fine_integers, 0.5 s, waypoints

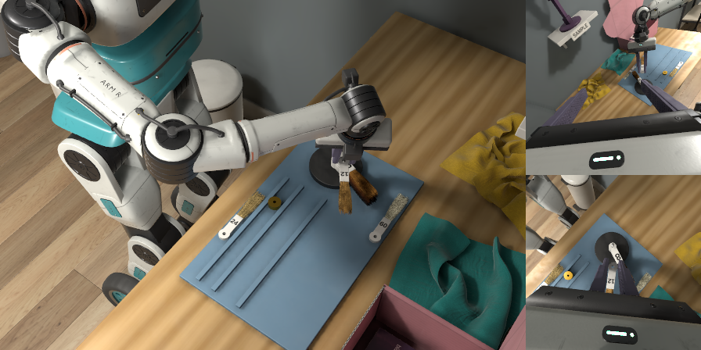R 516 -8 117, -16 35 -92, 91 41 0, 22. L 437 252 387, 62 -51 -60, -73 -65 -21, 128. Camera 728 -759 1041, -29 54 -79, 89 46 0
51610,-839,11674,-15197,-23429,-2999,2203,43743,25182,38740,23595,-12080,12987,12800

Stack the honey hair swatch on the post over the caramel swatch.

48823,3623,12480,-7680,-26444,-1568,4,43758,25200,38728,23599,-12056,12995,12800
